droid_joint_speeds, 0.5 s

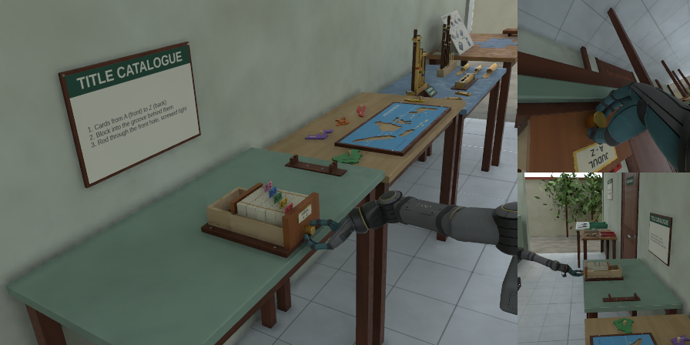R joints -77 87 -77 105 -19 -55 -36, 622 203 36, 100 0 0, 0 74 -67, 26, tips 13 20 104, 20 59 105, 6 59 105. Torso joints 504. Base. Camera 71 1154 677, 55 -74 -39, -82 -57 -7

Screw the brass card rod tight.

[0.17, -0.10, 0.22, 0.04, 0.52, -0.37, 0.05, 0.79, 0.000, 0.003, 0.000, 0.000, 0.000, 0.000, 0.000, -0.010, 0.000, -0.002, 0.000, 0.000, 0.000]
